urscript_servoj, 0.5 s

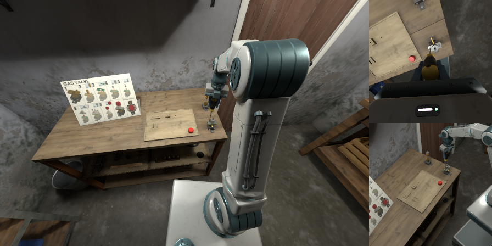R joints -14 20 -13 100 5 61 5, 542 29 220, 0 0 -100, -10 -99 0, 32. Torso joints 524. Camera -1 155 691, 64 5 -77, 7 -100 0
servoj([-0.2438, 0.3434, -0.2295, 1.7434, 0.0862, 1.0701, 0.0888])
rq_move(180)
set_torso([0.524])

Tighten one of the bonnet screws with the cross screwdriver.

servoj([-0.4521, 0.3794, -0.4875, 1.7409, 0.1968, 1.0719, 1.2512])
rq_move(201)
